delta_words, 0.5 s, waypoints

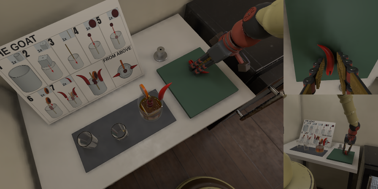R 182 584 378, -31 93 18, -77 -14 -63, 29. Camera 610, -6 91 41, 100 7 0

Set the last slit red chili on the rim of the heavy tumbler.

R down 1 tipaway 0 close 19
